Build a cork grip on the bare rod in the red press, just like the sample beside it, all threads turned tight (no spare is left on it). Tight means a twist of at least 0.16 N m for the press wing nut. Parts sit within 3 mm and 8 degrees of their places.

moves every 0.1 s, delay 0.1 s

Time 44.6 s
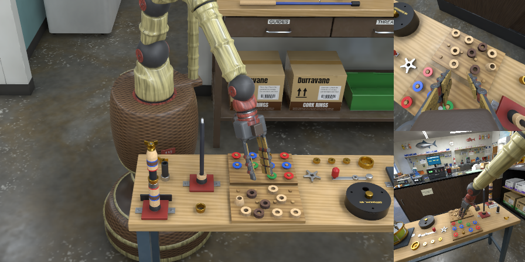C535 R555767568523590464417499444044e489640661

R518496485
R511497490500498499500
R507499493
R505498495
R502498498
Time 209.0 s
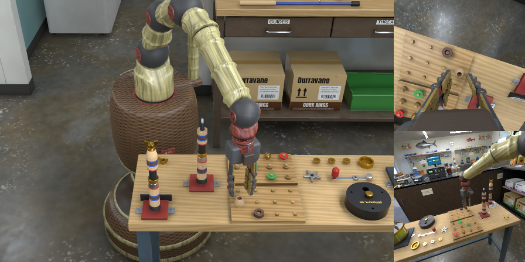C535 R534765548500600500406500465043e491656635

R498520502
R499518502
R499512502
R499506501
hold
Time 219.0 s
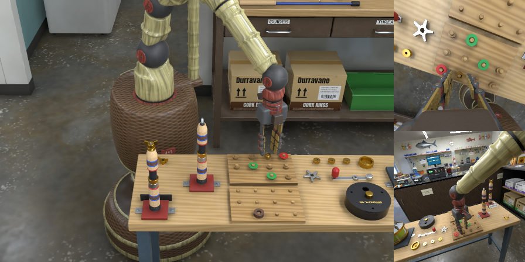C535 R562771604500600499407500462037e499643665

R499504501
Re503507497
hold
R499498500
hold
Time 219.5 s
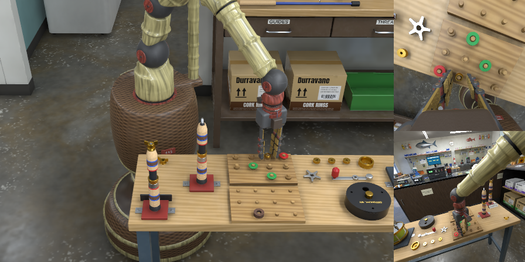C535 R562773604501600499407500462037e499644664

hold
hold
R499498501500500500478
hold
hold
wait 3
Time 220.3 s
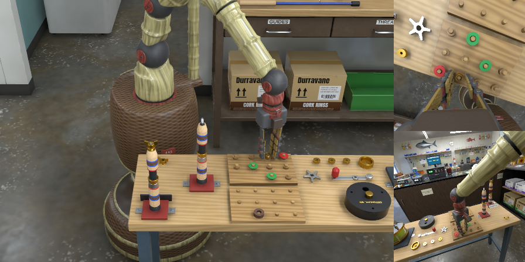C535 R562773604500600499407500462025e499644664

hold
hold
R499498500500500500495
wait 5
R499497501
R499495501
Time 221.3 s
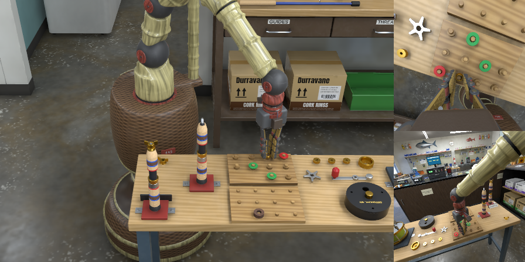C535 R562773604500600499407500462020e499644664

R499494501
R498495501
R499496500
R499497500
hold
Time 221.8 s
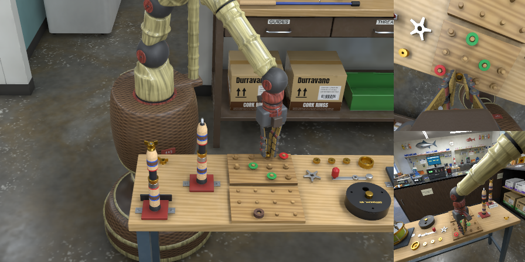C535 R562772604500600499407500462020e499644665

hold
R497488500
R495477499
R489466496
R483460493
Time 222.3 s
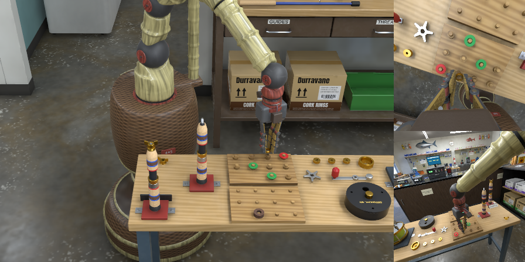C535 R560764603501600499408500462020e495640667

R477455489
R472453487
R470453485
R468455485500501501500
R467456484
